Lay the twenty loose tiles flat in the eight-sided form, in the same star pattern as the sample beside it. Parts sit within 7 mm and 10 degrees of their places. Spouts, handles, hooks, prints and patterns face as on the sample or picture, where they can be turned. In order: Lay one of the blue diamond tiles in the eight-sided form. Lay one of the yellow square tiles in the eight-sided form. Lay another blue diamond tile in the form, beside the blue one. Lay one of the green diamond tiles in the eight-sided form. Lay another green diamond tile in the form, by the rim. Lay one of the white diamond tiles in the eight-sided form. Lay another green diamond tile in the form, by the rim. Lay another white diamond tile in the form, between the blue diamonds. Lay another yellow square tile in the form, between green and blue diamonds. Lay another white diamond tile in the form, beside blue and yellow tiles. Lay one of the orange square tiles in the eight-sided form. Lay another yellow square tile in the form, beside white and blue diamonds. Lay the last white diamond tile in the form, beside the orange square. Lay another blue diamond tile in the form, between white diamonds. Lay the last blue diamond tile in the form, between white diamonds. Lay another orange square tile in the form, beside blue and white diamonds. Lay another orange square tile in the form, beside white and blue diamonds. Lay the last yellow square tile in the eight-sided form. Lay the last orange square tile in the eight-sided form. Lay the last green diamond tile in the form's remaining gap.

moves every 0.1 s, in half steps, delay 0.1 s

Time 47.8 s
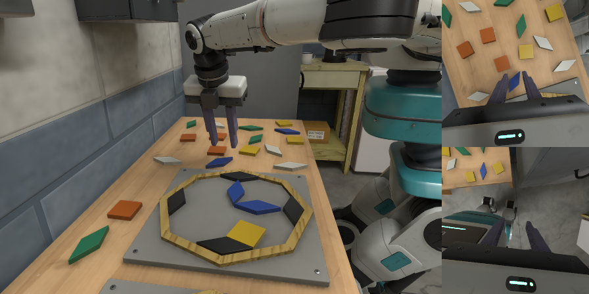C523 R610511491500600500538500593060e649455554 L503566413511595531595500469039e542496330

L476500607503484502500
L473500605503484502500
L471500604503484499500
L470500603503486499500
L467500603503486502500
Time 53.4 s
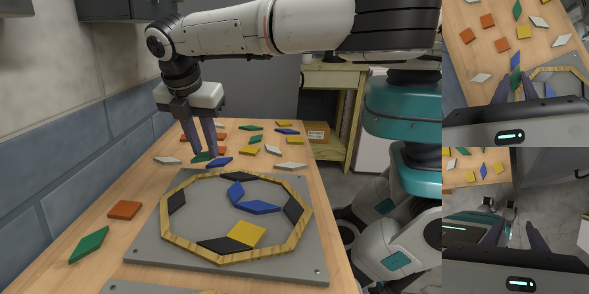C523 R610511491500600500538500593060e649455554 L494565391516592536591501458031e546498326

L496518451500512500500
L499518474500508500500
L499510490
L499504497497502501500
hold
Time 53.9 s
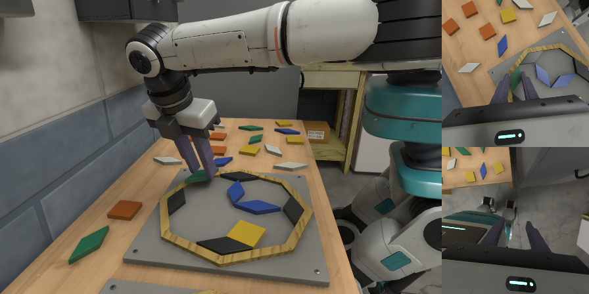C523 R610511491500600500538500593060e649455554 L493569378520592534586500449031e548500324

hold
L499504502
L499508502
L500512500
L500514500
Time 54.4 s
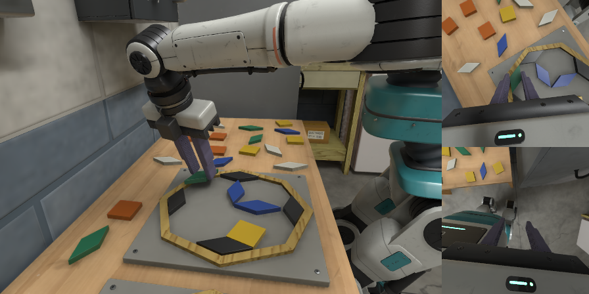C523 R610511491500600500538500593060e649455554 L493570379520592533586500449031e547500324

L499510502
L499504502500500500505
hold
hold
hold
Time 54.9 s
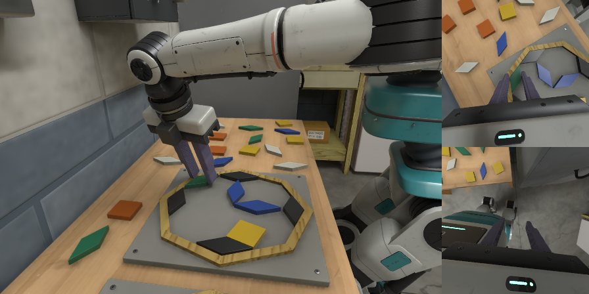C523 R610511491500600500538500593060e649455554 L493572379520592533586500449036e547501324

hold
hold
L498488499
L492478493500500500503
L476478474492502505500
L457482454482506510506
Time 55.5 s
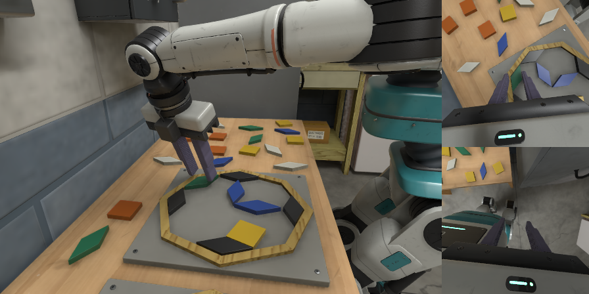C523 R610511491500600500538500593060e649455554 L492569378520592533586500449036e547500324

L442488438477508515500
L433494428476508516506e481486521
L430498426476508516500e479484525
L430500426474508517500
L430506426474506517500
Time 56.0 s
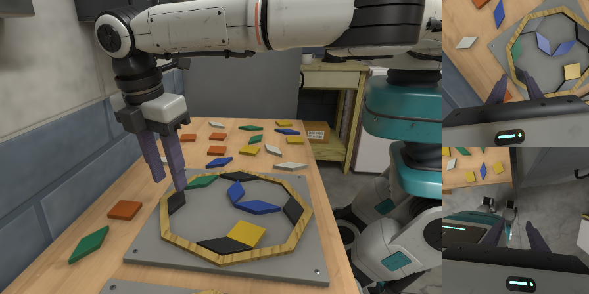C523 R610511491500600500538500593060e649455554 L477566362509598514582500443046e542497329

L432512427474508520500
L435528429474508520500
L437538433476508521500
L442530440476508521500
L450514447477508519500
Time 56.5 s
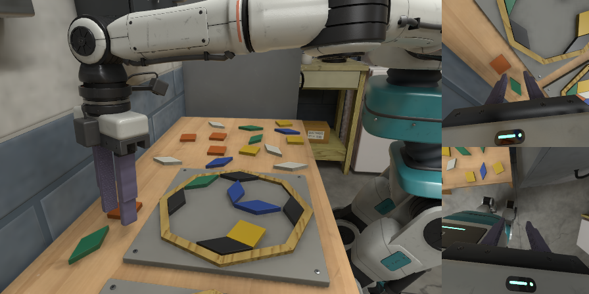C523 R610511491500600500538500593060e649455554 L459572342493599492578500438046e538498335

L464504463482506515500
L476500477488504512500
L488500488493502508500
hold
hold
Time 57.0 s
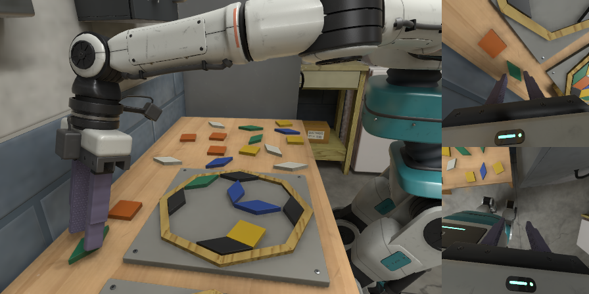C523 R610511491500600500538500593060e649455554 L451573333481596478575500434046e537499336

L500506500
L498514499500500500493
L498514499
L500508500
hold
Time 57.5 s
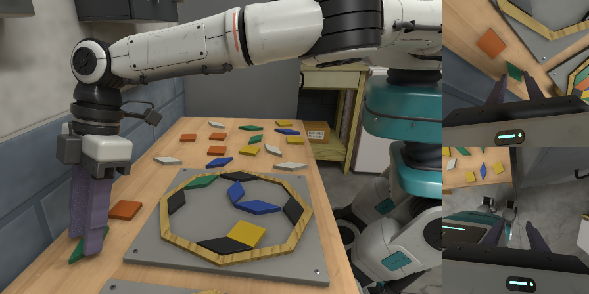C523 R610511491500600500538500593060e649455554 L450575333480596478575500434046e537500336

hold
L500500500500500500491
hold
hold
hold
L500488500
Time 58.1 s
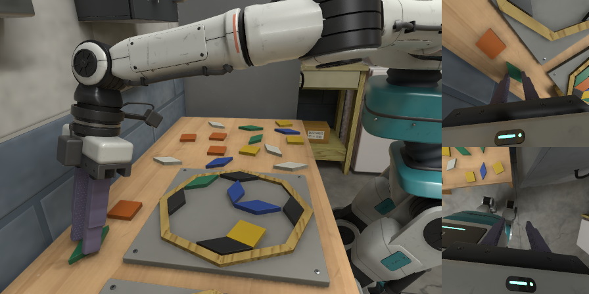C523 R610511491500600500538500593060e649455554 L450576333480596478575500434032e537500336

L506476501500496500500
L526466504500480500500
L550464506500460500500
L573472510500448500500e527478470
L588482512500442500500e529488466
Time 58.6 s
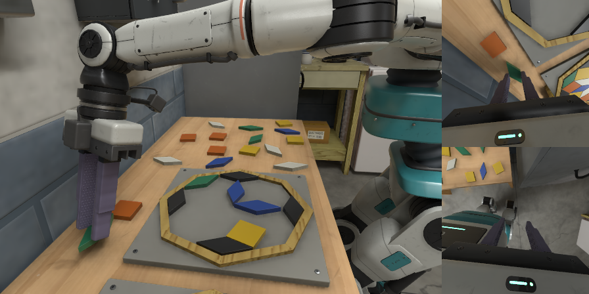C523 R610511491500600500538500593060e649455554 L456569334484596475584500446032e540497333

L597492513501438498500e532500465
L597500513501438498500e529500471
L585504513501440498500e522502478
L571508509499442497500
L550512506499452497500
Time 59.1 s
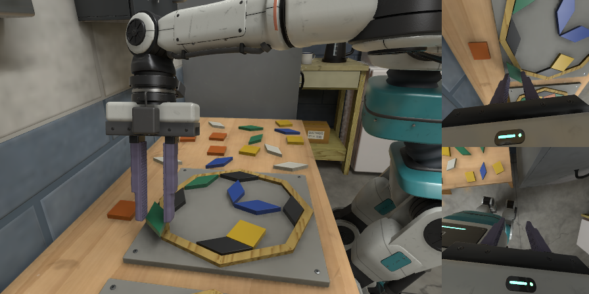C523 R610511491500600500538500593060e649455554 L480567337498596470600501499032e548496324

L530512504501466498500
hold
L503502502501496498500
hold
L500500500500500500500
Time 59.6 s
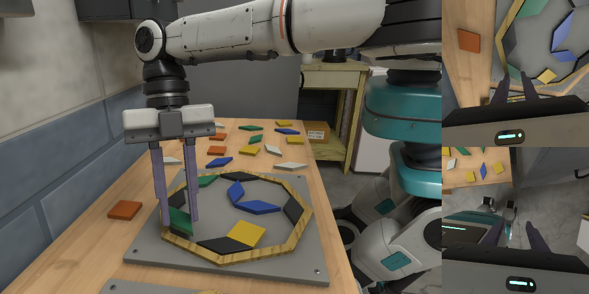C523 R610511491500600500538500593060e649455554 L487569338507596471597500525032e549497323

hold
hold
L500504500
L500508500500498500500
L500512500
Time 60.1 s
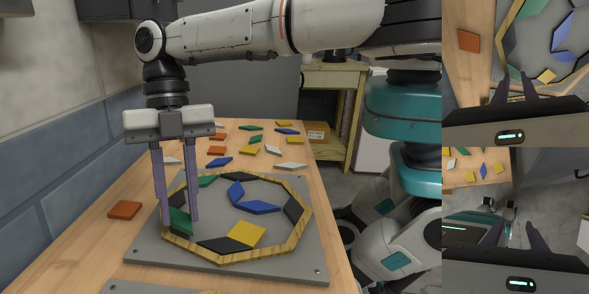C523 R610511491500600500538500593060e649455554 L487569338507596471597500525032e549497323

L500514500
L498510499
L498506499500500500505
L498502499
hold
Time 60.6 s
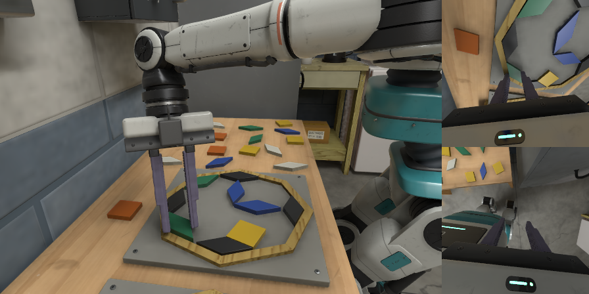C523 R610511491500600500538500593060e649455554 L487572338508596471597500526032e548498323

hold
hold
hold
L502488501
L505476508502500501503
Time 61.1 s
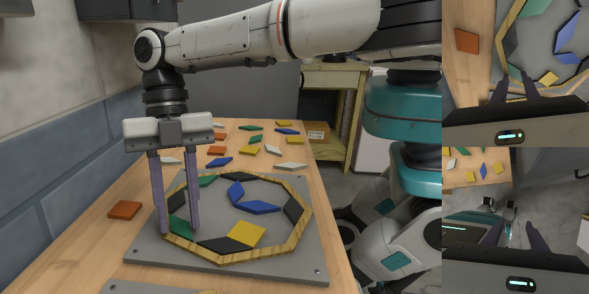C523 R610511491500600500538500593060e649455554 L487572338508595471597500525037e548498323

L517474531506494501500
L527478553511486504505
L530484576516482505500
L526492590518482506504
L515498597518480506500
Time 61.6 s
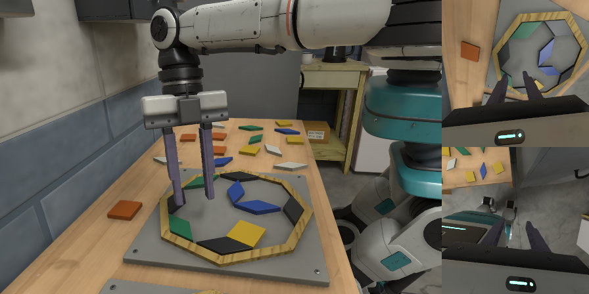C523 R610511491500600500538500593060e649455554 L493566351506598481594501535046e550497322

L502500599519480507500e484488516
L488500600518480508500
L475500597518480508500
L466504594518480508500
L457508588517480510500
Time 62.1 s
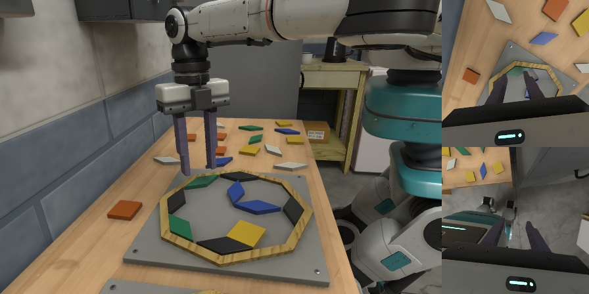C523 R610511491500600500538500593060e649455554 L490566378501600498585500552046e545495327

L453526579516482512500
L451542571515480514500
L445534570515480514500
L438516570515480514500
L439504564514482515500
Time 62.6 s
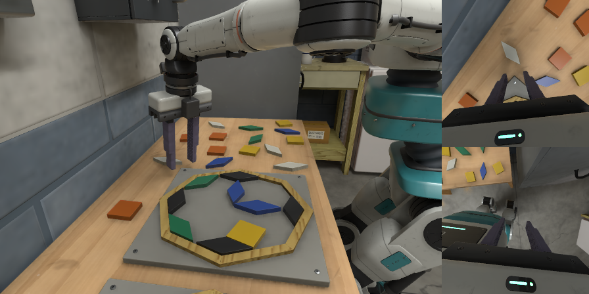C523 R610511491500600500538500593060e649455554 L477573399490599511574500567046e536497337

L448500553514482515500
L463500536511484513500e492500514
L476500521508490510500e496496507
L488498509
hold
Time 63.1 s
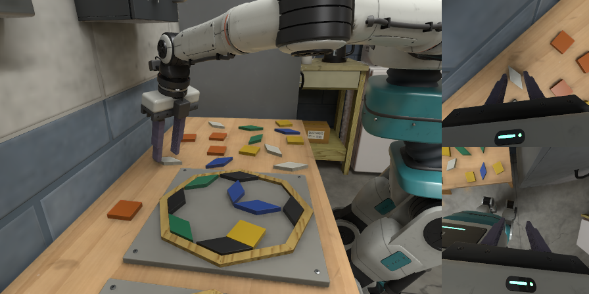C523 R610511491500600500538500593060e649455554 L466573410478596519564500577046e532497344

hold
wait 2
L501508498500498500500
L501514498500498500494
L501514498
hold
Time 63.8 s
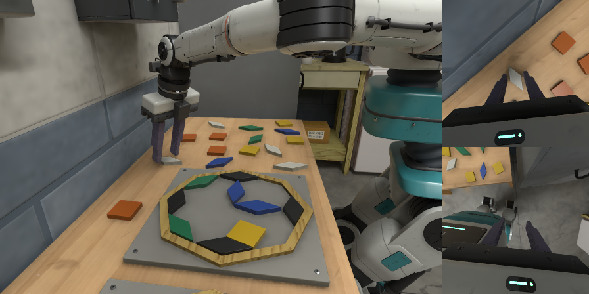C523 R610511491500600500538500593060e649455554 L466575410477596519564500577046e532498343

L500502500
hold
L500500500500500500490
hold
hold
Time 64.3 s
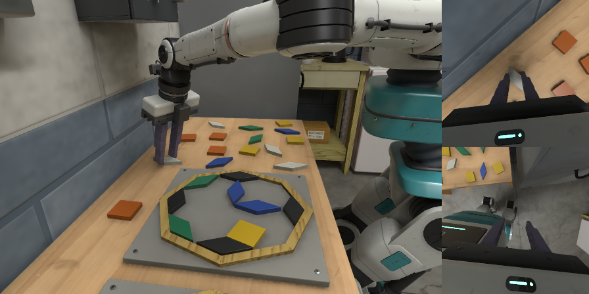C523 R610511491500600500538500593060e649455554 L466576410477596519564500577031e532498343

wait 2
L503490495
L506482485500498500500
L521484461500488500500
L533490436500474500500
L541476419500466500500
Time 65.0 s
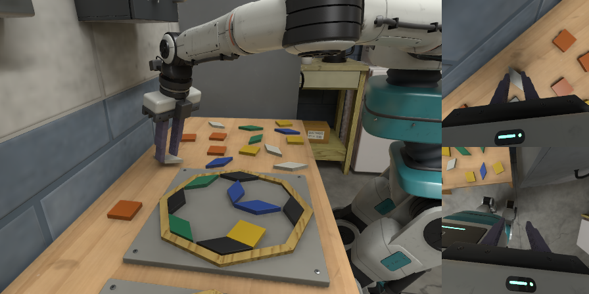C523 R610511491500600500538500593060e649455554 L468573406477596518561500579032e535497339

L545458415500462500500
L548462410500460500500
L550478404498460499500
L552492400499460497500
L552498400501460498500
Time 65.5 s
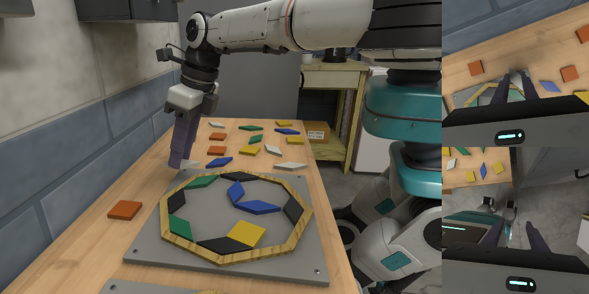C523 R610511491500600500538500593060e649455554 L480565382471595509530500596032e551498321

L552502400498460499500
L551502402498460499500
L544508414499460497500
L537514429499462497500
L525516454498470499500
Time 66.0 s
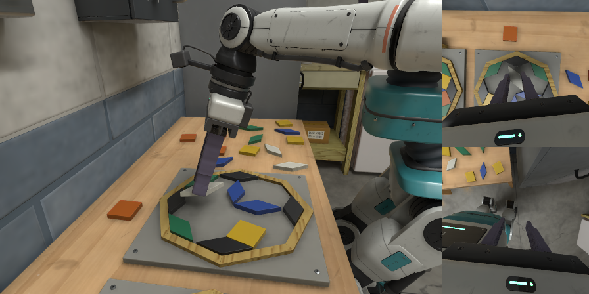C523 R610511491500600500538500593060e649455554 L494566356470595498492500600032e571504309

L514516473500478500500
L504510489
L502504497498498499500
hold
hold
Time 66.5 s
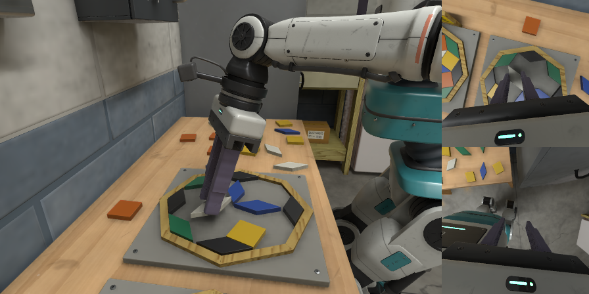C523 R610511491500600500538500593060e649455554 L498569349471596493475500597032e576505307

L502504501
L502510501
L500516500500498500500e501508503
L500518500
L500512500
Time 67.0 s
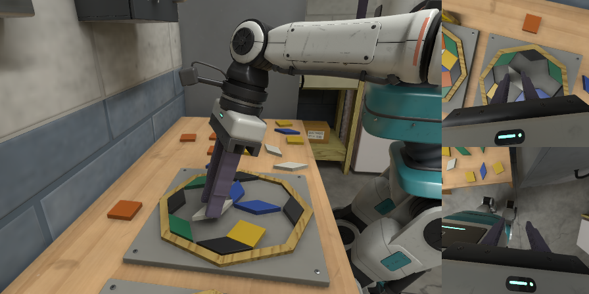C523 R610511491500600500538500593060e649455554 L498571349472596492475500597032e576505307

L500508500500500500505
hold
hold
hold
hold
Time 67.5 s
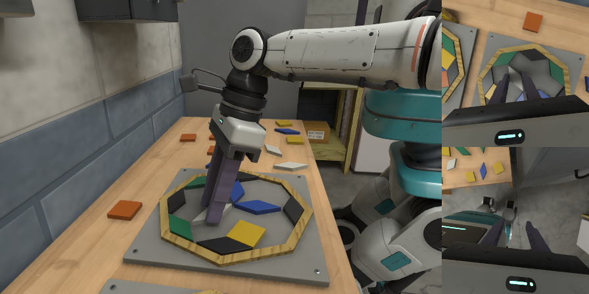C523 R610511491500600500538500593060e649455554 L498573349472596492475500597037e576506307

hold
L501486503
L503472511500502500503
L508468537501502498500
L515474562503500495505
L518482587501500494500
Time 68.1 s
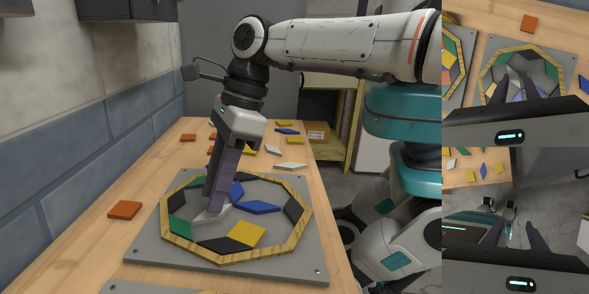C523 R610511491500600500538500593060e649455554 L499568352472596493475500597038e574505308

L522490601501500494504
L523496606502500492500
L523500606502502492500
L525500608502502492500e423472557
L525500608502500492500e425468565
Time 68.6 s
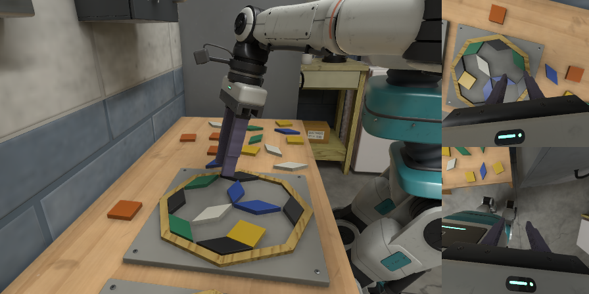C523 R610511491500600500538500593060e649455554 L504566379478597494476500597046e556499317

L523500606503500495500e429470574
L523500606501502494500e433474579
L525500608502502492500
L525500608504500493500
L523500606504500493500
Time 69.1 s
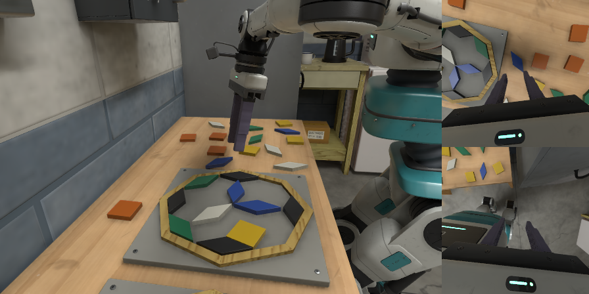C523 R610511491500600500538500593060e649455554 L511566408484599495476501597046e536492338

L523500606504502493500
L525500608504502493500
L525500608504502493500e473490600
L523500606502502492500
L523500606501500494500
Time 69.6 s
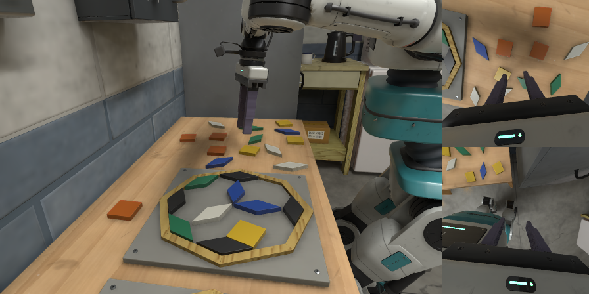C523 R610511491500600500538500593060e649455554 L518566437491600497477500597046e525490365

L523504606503500495500
L523510602503502495500
L519524586504502493500
L514534566504500493500
L507536539503500495500
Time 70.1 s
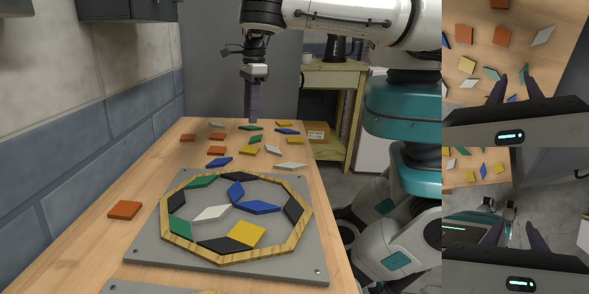C523 R610511491500600500538500593060e649455554 L524568465497600498478501598046e524492391

L503528515
L500514504
L500504500
hold
hold
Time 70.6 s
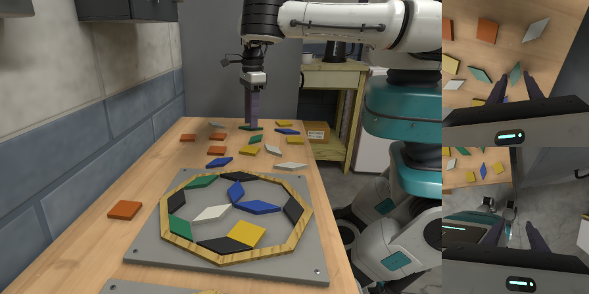C523 R610511491500600500538500593060e649455554 L525574470500600500478500598046e524496396

L498506499
L498512499501500498494
L500510500
L500506500500500500500
hold
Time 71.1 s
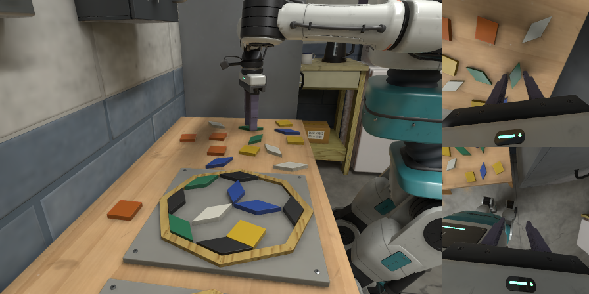C523 R610511491500600500538500593060e649455554 L525576470500600500478500598039e524497396

L500502500500500500490
hold
hold
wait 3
L499486497
L500472493500502500500
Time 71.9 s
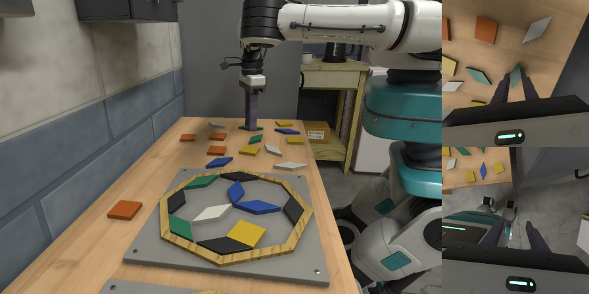C523 R610511491500600500538500593060e649455554 L525576470500600500478500598032e524497396

L501456475500508500500
L503450451500514500500
L504460423500518500500
L504476403500520500500
L505488394498522499500
